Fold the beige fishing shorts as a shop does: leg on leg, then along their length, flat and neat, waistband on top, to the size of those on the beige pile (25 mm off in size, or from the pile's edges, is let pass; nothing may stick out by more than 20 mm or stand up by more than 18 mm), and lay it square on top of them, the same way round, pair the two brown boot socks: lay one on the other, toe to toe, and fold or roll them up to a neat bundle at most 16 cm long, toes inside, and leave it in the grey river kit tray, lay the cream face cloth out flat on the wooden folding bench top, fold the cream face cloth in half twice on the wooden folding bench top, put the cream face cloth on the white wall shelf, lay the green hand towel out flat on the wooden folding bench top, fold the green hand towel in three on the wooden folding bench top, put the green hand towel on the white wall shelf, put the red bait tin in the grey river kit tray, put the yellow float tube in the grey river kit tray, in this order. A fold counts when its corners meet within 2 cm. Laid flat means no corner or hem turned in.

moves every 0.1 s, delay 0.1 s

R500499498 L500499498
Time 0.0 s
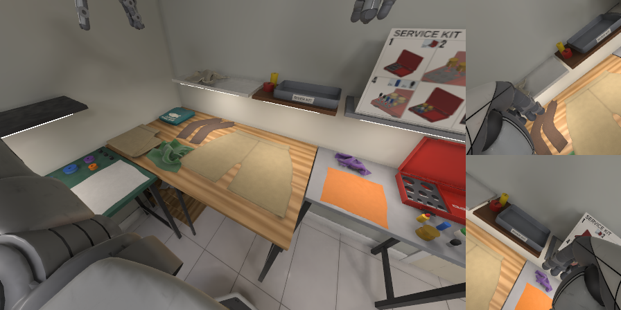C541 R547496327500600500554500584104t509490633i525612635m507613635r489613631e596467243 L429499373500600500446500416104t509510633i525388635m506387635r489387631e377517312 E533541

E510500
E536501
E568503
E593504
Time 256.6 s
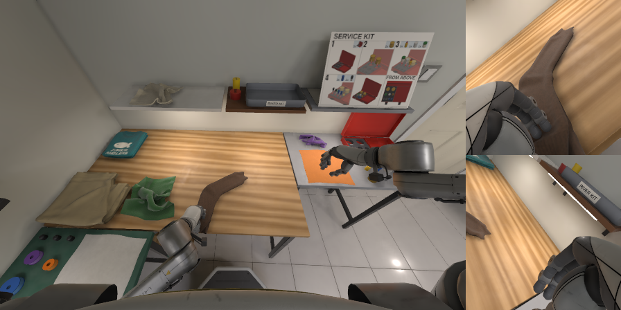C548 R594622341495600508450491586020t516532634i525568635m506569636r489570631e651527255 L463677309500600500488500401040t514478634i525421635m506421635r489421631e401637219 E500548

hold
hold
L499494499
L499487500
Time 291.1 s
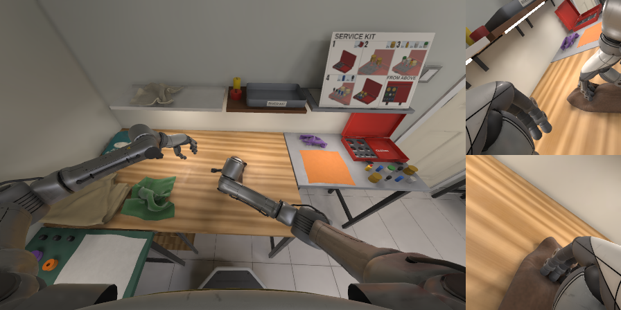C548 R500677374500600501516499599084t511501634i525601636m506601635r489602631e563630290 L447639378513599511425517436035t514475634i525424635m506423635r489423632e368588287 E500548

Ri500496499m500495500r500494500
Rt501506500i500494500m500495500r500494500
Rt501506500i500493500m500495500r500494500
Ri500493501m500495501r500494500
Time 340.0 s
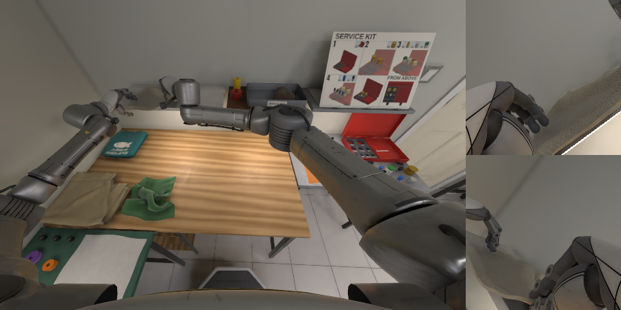C548 R429585412465582546450443565000t517542635i525555636m511561637r489552632e539563331 L379599420509575566490566426060t512487634i525411635m506412635r489411631e367592280 E500548

Rt507546473 L502498504
Rt507546473 L502498501
Rt507546473
Rt507546473
Rt507546473
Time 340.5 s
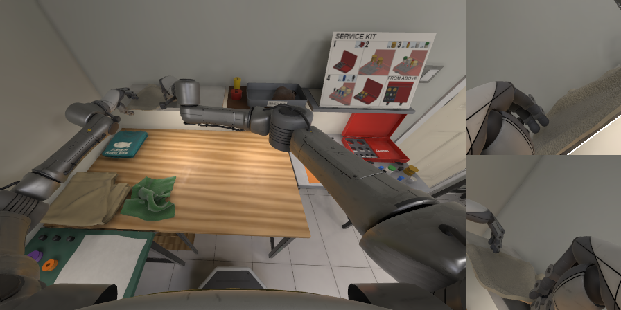C548 R429585412465582546450443565000t517542635i525555636m511561637r489552632e539563331 L379599422509575566490566426060t512487634i525411635m506412635r489411631e368591283 E500548

Rt507546473
Rt507546473
Rt507546473 L502499499
Rt507546473
Rt507546473
Rt507546473 L501498499
Rt507546473
Rt507546473 Lt500499500i500502500m500502500r500502500
Rt507546473 L501498497t501496500i500505500m500505500r500505500
Rt507546473 Lm500505500
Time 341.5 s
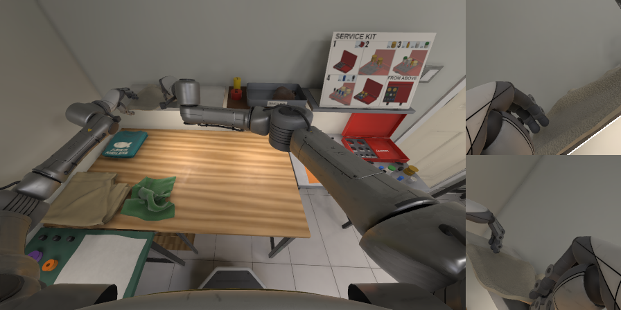C548 R429585412465582546450443565000t517542635i525555636m511561637r489552632e539563331 L379599422509575566490566426056t513486634i525413635m506414635r489413631e368591283 E500548

Rt507546473 L501498496t501495500i500505500m500505500r500505500
Rt507546473 L502498496t501496500i500505500m500505500r500505500
Rt507546473 L502498496t501496500i500505500m500505500r500505500
Rt507546473 L501498496t501496500i500505500m500505500r500505500
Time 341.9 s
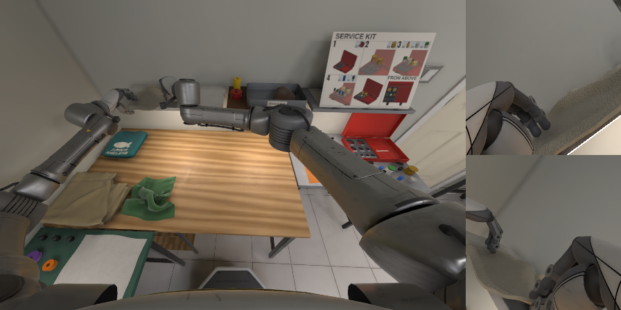C548 R429585412465582546450443565000t517542635i525555636m511561637r489552632e539563331 L379599421509575566490567426046t513481634i525419635m506419635r489419631e368591282 E500548

Rt507546473 L501498496t501496500i500505500m500505500r500505500
Rt507546473 L501498496t501496500i500505500m500505500r500505500
Rt507546473 L501498496t501496500i500505500m500505500r500505500
Rt507546473 L501497496t501496500i500505500m500505500r500505500
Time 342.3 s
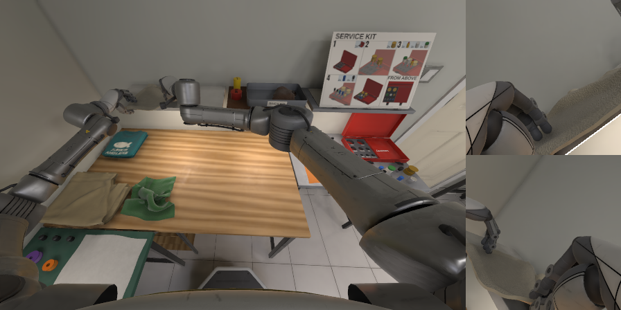C548 R429585412465582546450443565000t517542635i525555636m511561637r489552632e539563331 L379599420509575566490566426035t514477634i524425635m506426635r489425631e367591281 E500548

Rt507546473 Lt501496500i500505500m500505500r500505500
Rt507546473 L501498496t501496500i500505500m500505500r500505500
Rt507546473 L501498496t501496500i500505500m500505500r500505500
Rt507546473 L501498496t501496500i500505500m500505500r500505500
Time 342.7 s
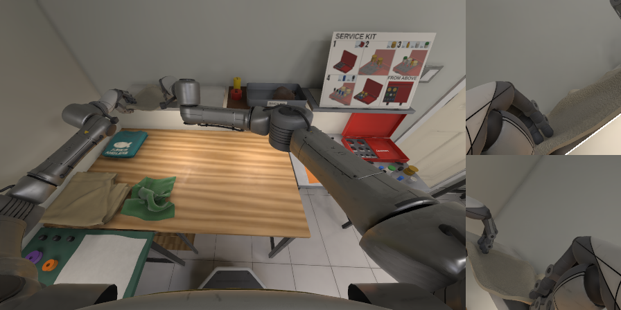C548 R429585412465582546450443565000t517542635i525555636m511561637r489552632e539563331 L379598419509575566490566426024t515472634i525431636m506432636r489431631e367591280 E500548

Rt507546473 L501498496t501495500i500505500m500506500r500505500
Rt507546473 L501498496i500506500m500506500r500505500
Rt507546473 L501499496t501496500i500506500m500507499r500505500
Rt507546473 L501499496t501496500i500506500m500507499r500505500
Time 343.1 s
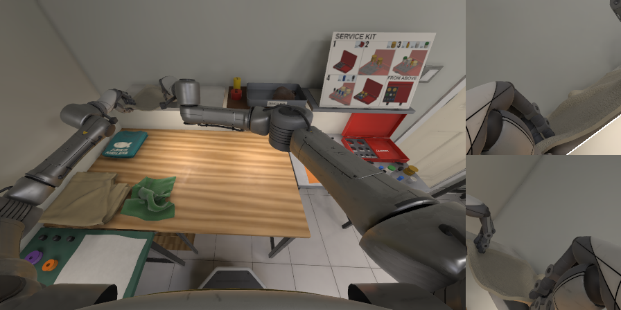C548 R429585412465582546450443565000t517542635i525555636m511561637r489552632e539563332 L379598418509575566490567426014t516467634i525437636m507436637r489438631e366591280 E500548

Rt507546473 Lt501496500i500507499m500508498r500505500
Rt507546473 L501500497t501496500i500508499m500502499r500505500
Rt507546473 L501500496t501496501i500508499r500505500
Rt507546473 Lt501495500i499505499r500505500
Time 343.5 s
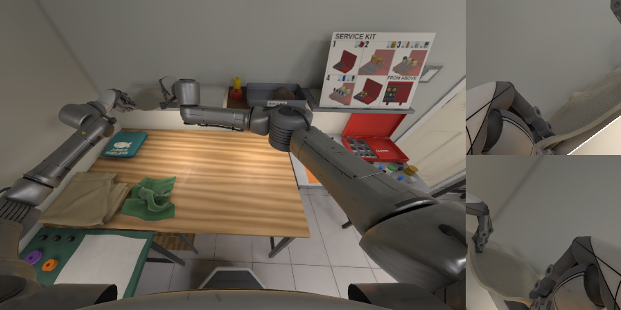C548 R429585412465582546450443565000t517542635i525555636m511561637r489552632e538563332 L378597417509574566490567426006t516463634i526442637m507439636r489444631e365591279 E500548

Rt507546473 L502501497t501494500i499503499
Rt507546473 L502501498t501492499i499502499
Rt507546473
Rt507546473
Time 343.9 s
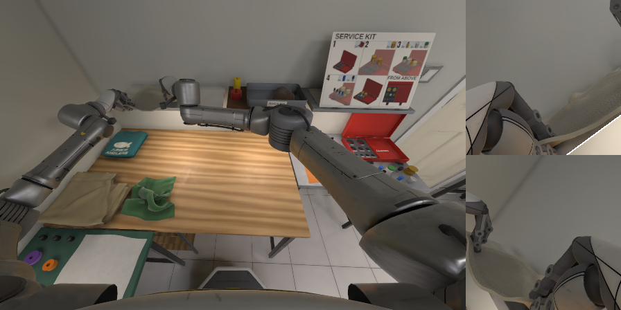C548 R429585412465582546450443565000t517542635i525555636m511561637r489552632e538563332 L378597417509574566490567426002t517459635i526443636m507439636r489448631e365591278 E500548

Rt507546473 Lt502481493i497514495m499507497
Rt507546473 Lt504465483i494522490m499512494
Rt507546473 Lt507454473i492529485m499515492
Rt507546473 Lt506456474
Rt507546473 Lt506458475m500513494
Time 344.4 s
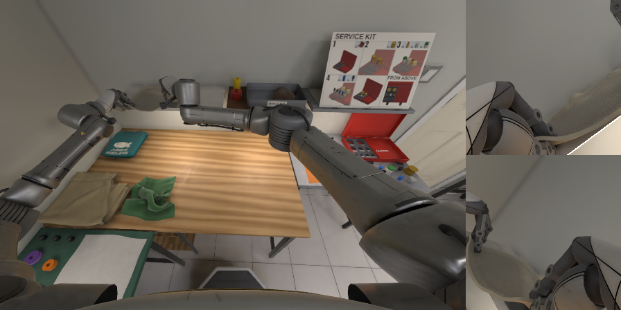C548 R429585413465582546450443565000t517542635i525555636m511561637r489552632e538563332 L378597417509574566490567426000t518455634i527443637m506441635r489448631e365591278 E500548

Rt507546473 Lt506458475
Rt507546473 L501500499t506458475
R502498497t507546473 L502498498499501500500t506458475
R503497496500501500500t507546473 L502494497499502500500t506458475
R505497495500502500500t507546473 L502489496499502501500t506458475
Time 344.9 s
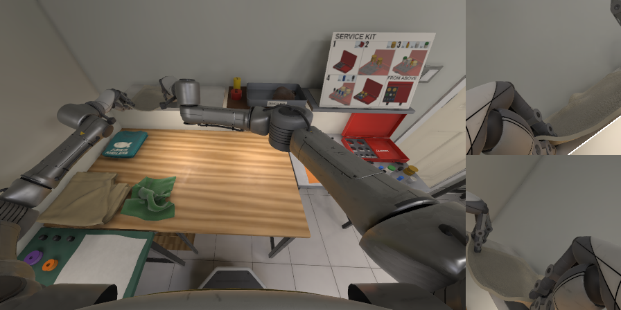C548 R429585412465582546450443565000t517542635i525555636m511561637r489552632e539563332 L378597416509575566490566426000t518455634i527443637m507441635r489448631e365591278 E500548

R505497494500502500500t507546473 L502486496498502501500t506458475
R505496494500502500500t507546473 L503485495498503500500t506458475
R505496495t507546473 L503485495498503500500t506458475
R504496495500502500500t507546473e500497500 L502485495498502500500t506458475
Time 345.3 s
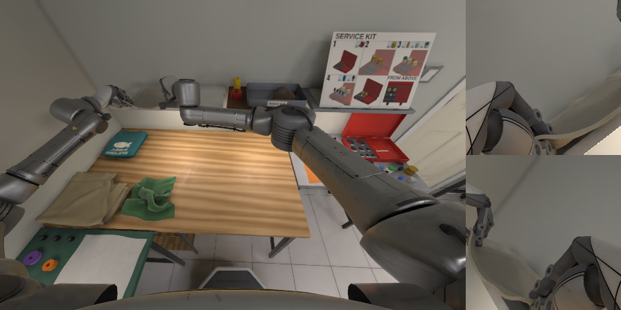C548 R431584411467582547452443566000t517542635i525555636m511561637r489552632e541564332 L379592415511576564487565425000t518455634i527443637m507442635r489448631e361584277 E500548

R505497495t507546473e500497500 L502486495498502500500t506458475e491475502
R505497494500502500500t507546473e500499500 L502486495498503501500t506458475e492475501
R504497495t507546473 L502487495t506458475e495481503
R503497496500501500500t507546474 L502490496499502500500t506458475e497486502
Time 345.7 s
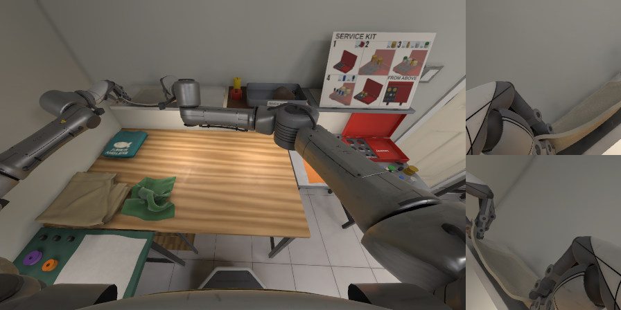C548 R432584409468582548454443568000t517542635i525555636m511561637r489552632e543563332 L379587414513578561484563424000t518455634i527443637m507442635r489448631e358575277 E500548

R503497497500501500500t507546474 L501494497t506458475e498489503
R502498498t507546473 L502496498499501500500t506458475e500494503
Rt507546473 L502498498t506458475e501498503
Rt507546473 Lt506458475e501498503
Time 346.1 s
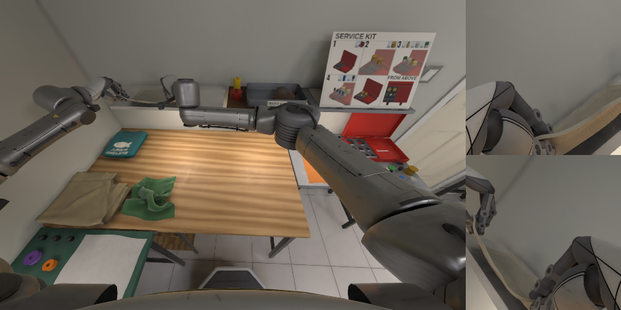C548 R433583408469582548455443568000t517542635i525555636m511561637r489552632e543563333 L379584413514579560483561423000t518455634i527443637m507442635r489448631e356571276 E500548

Rt507546473 Lt506458475
Rt507546473 Lt506458475
Rt507546473 Lt506458475
Rt507546473 Lt506458475
Rt507546473 Lt506458475
Rt507546473 Lt506458475
Rt507546473 Lt506458475
Rt507546473 Lt506458475
Rt507546473 Lt506458475
Rt507546473 Lt506458475
Rt507546473 Lt506458475
Rt507546473 Lt506458475
Rt507546473 Lt506458475
Rt507546473 Lt506458475
Rt507546473 Lt506458475
Rt507546473 Lt506458475
Rt507546473 Lt506458475
Rt507546473 Lt506458475
Rt507546473 Lt506458475
Rt507546473 Lt506458475
Rt507546473 Lt506458475
Rt507546473 Lt506458475
Rt507546473 Lt506458475
Rt507546473 Lt506458475
Rt507546473 Lt506458475
Rt507546473 Lt506458475
Rt507546473 Lt506458475
Rt507546473 Lt506458475
Rt507546473 Lt506458475
Rt507546473 Lt506458475
Rt507546473 Lt506458475
Rt507546473 Lt506458475
Rt507546473 Lt506458475
Rt507546473 Lt506458475
Rt507546473 Lt506458475
Rt507546473 Lt506458475
Rt507546473 Lt506458475
Rt507546473 Lt506458475
Rt507546473 Lt506458475
Rt507546473 Lt506458475
Rt507546473 Lt506458475
Rt507546473 Lt506458475
Rt507546473 Lt506458475
Rt507546473 Lt506458475
Rt507546473 Lt506458475
Rt507546473 Lt506458475
Rt507546473 Lt506458475
Rt507546473 Lt506458475
Rt507546473 Lt506458475
Rt507546473 Lt506458475
R502498498t507546473 L502498498t506458475
R504494495t507546473 L504494495t506458475
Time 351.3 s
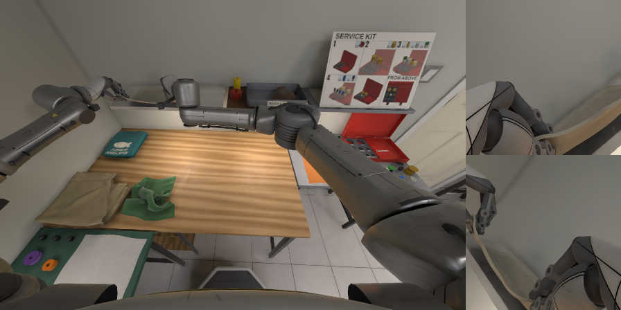C548 R433583408469582548455443568000t517542635i525555636m511561637r489552632e543563332 L379584413514579560483561423000t518455634i527443637m507442635r489448631e356570276 E500548

R507489491t507546473 L506488492499500500500t506458475
R511484488t507546473 L509482488t506458475
R513481486t507546473 L512478485498501501500t506458475
R515480485t507546473 L515478485t506458475
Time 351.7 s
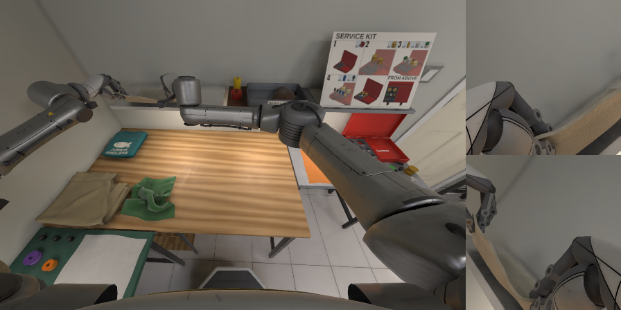C548 R435579405468582548455443568000t517542635i525555636m511561637r489552632e547561333 L381580410514580559483561422000t518455634i527443637m507442635r489448631e355569275 E500548

R517480484t507546473 L515478485498501501500t506458475
R518480486t507546473e517487503 L516479486497501501500t506458475
R519481486t507546473e517486503 L517478486t506458475
R520481486t507546474e518487502 L519479486498502500500t506458475
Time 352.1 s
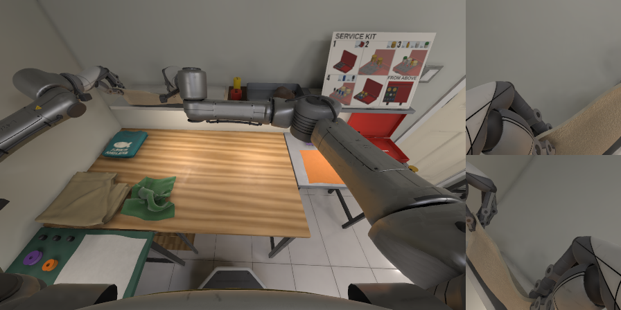C548 R441571400468582548455442568000t517542635i525555636m511561637r489552632e555557335 L386572405513582556481558421000t518455634i527443637m507442635r489448631e353564272 E500548

R521482486t507546474e519489501 L520481486497502500500t506458475
R521482486t507546473e520489500 L520481487t506458475
R522482487t507546473 L521482487498501501500t506458475
R523481487499500499500t507546473 L522480487498501501500t506458475
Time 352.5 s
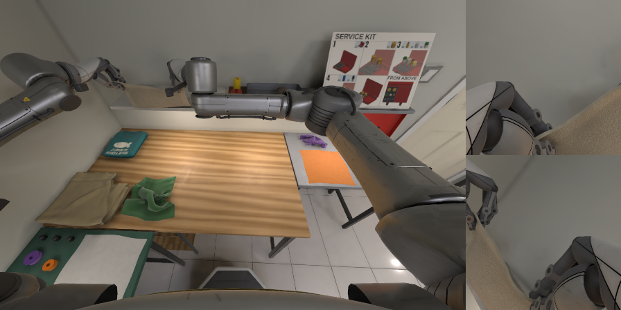C548 R451563394468582548455442568000t517542635i525555636m511561637r489552632e566551335 L395563399514583553479555419000t518455634i527443637m507442635r489448631e352558272 E500548

R526481486498501499500t507546473 L524480486498500501500t506458475
R528480486498501499500t507546473 L527480485498500500500t506458475
R529480486t507546473e525483496 L529480485498500500500t506458475
R531482487498501499500t507546473 L530481486t506458475
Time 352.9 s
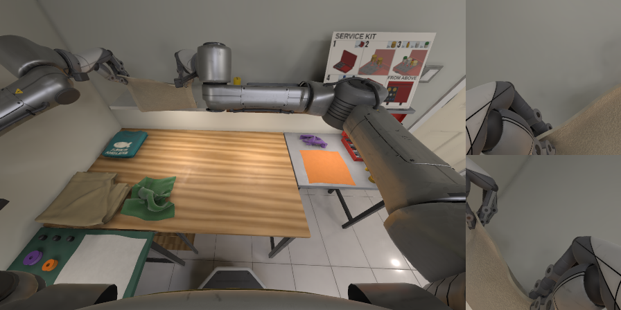C548 R461555388469583547455444570000t517542635i525555636m511561637r489551632e577545334 L405555393514585551479553418000t518455634i527443637m507442635r489448631e352555274 E500548

R532485488498501498500t507546473 L531484488498501501500t506458475
R532488490498500498500t507546473 L531488491498501501500t506458475
R532493493498500499500t507546473 L532493493498500501500t506458475
R533499496498501499500t507546473e527496491 L533499495t506458475
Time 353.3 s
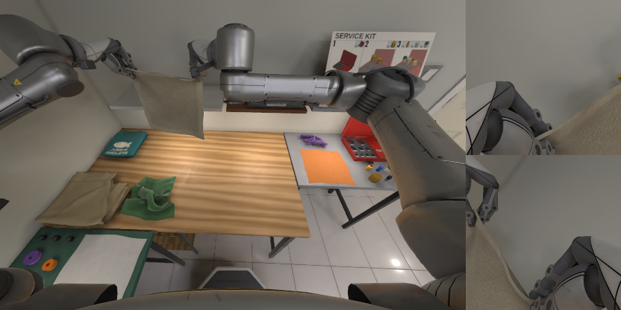C548 R472550384471584546455446571000t517542635i525555636m511561637r489551632e586541332 L416550389513586549478551417000t518455634i527443637m507442635r489448631e354554278 E500548

R534505498498501499500t507546473e528497489 L534504497499500500500t506458475
R535511499498501499500t507546473 L535511499t506458475e514513523
R536516501498501499500t507546473 L536516501499501500500t506458475e517516525
R537519502498501499500t507546474 L537518502t506458475
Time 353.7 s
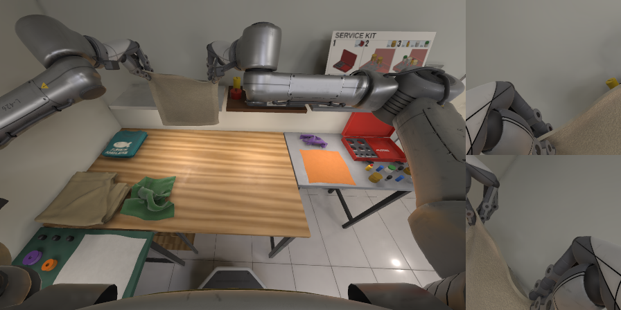C548 R488553384472586544455448573000t517542635i525555636m511561637r489551632e601541325 L432553388513587548478549416000t518455634i527443637m507442635r489448631e361559290 E500548

R537525502498501498500t507546474 L537524501499500500500t506458475
R536526503t507546473 L536525502499500501500t506458475
R535527503498501499500t507546473 L535527503499500501500t506458475
R533528503498501499500t507546473 L533528503t506458475
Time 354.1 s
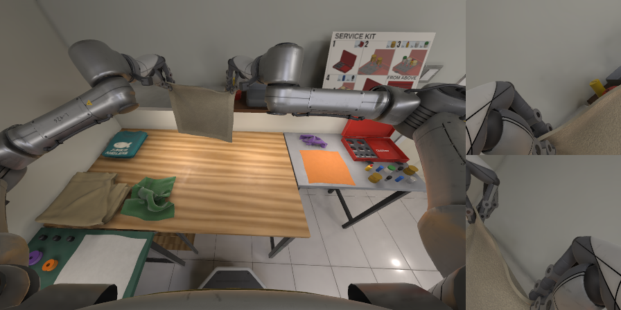C548 R501562385474587543455450574000t517542635i525555636m511561637r489551632e611547320 L445562389512588546478548415000t518455634i527443637m507442635r489448631e367566297 E500548

R530527503498501499500t507546473 L530527503499500500500t506458475
R526526503t507546473 L526525503t506458475
R524525503499501499500t507546473 L523524503499500500500t506458475
R522525504499501499500t507546474 L521525503t506458475
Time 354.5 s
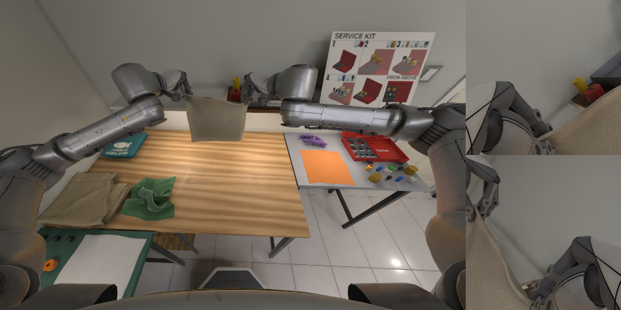C548 R514574387475588541456453576000t517542635i525555636m511561637r489551632e619553313 L458574391512588545478547414000t518455634i527443637m507442635r489448631e376576304 E500548

R521525504499501499500t507546473e510509490 L520525503499499500500t506458475
R521526504499501499500t507546473 L520526504t506458475e518515508
R520526503499501499500t507546473 L519526504499499501500t506458475e517514507
R519527504499501499500t507546473 L518526504t506458475
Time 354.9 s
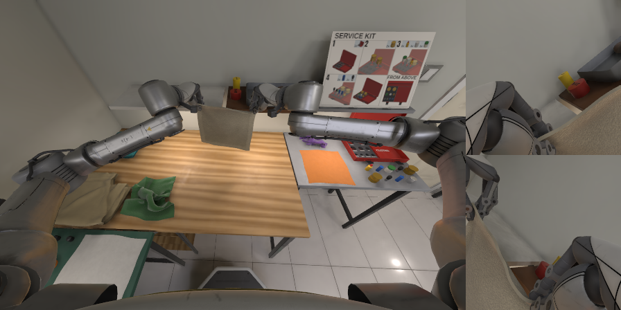C548 R523585389477589540456454577000t517542635i525555636m511561637r489551632e625558308 L467585393512589544479545413000t518455634i527443637m507442635r489448631e384584307 E500548

R518528504499501499500t507546473 L517527504499500500500t506458475
R516528504499501499500t507546473 L516529504499500500500t506458475
R515529505t507546473 L514529504499499500500t506458475
R513530505499501499500t507546473 L512529504t506458475
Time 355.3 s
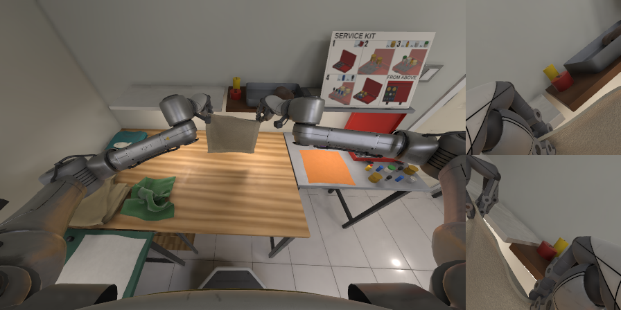C548 R530597391479590539456456578000t517542635i525555636m511561637r489551632e627564304 L475597396511590542479544412000t518455634i527443637m507442635r489448631e391591309 E500548

R512529505t507546473 L510528505499499500500t506458475
R508523504t507546473 L507524504t506458475e510509500
R505516502499501500500t507546473 L504517502t506458475e506505500
R502508500t507546473 L501507501t506458475e504503500
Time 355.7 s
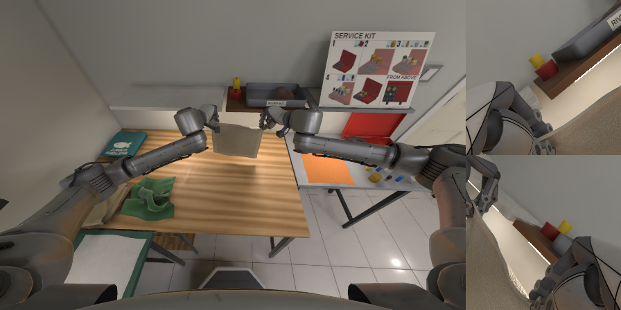C548 R535609393479590538457457579000t517542635i525555636m511561637r489551632e628571301 L479609398510591541480542411000t518455634i527443637m507442635r489448631e397597308 E500548

Rt507546473 Lt506458475
Rt507546473 Lt506458475
Rt507546473 Lt506458475
Rt507546473 Lt506458475
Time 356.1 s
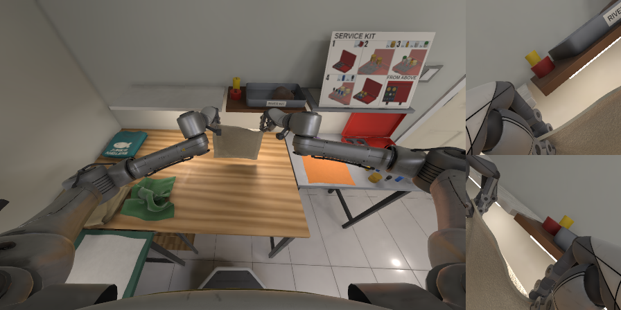C548 R536612394480591537457458580000t517542635i525555636m511561637r489551632e628573301 L480612398510591541480542412000t518455634i527443637m507442635r489448631e398598308 E500548

Rt507546473 Lt506458475
Rt507546473 Lt506458475
Rt507546473 Lt506458475
Rt507546473 Lt506458475
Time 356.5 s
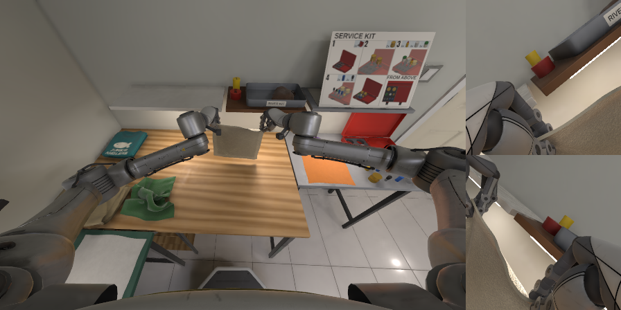C548 R536612394480591537457458580000t517542635i525555636m511561637r489551632e628573301 L480612398510591541480542412000t518455634i527443637m507442635r489448631e397598308 E500548

Rt507546473 Lt506458475
Rt507546473 Lt506458475
Rt507546473 Lt506458475
Rt507546473 Lt506458475
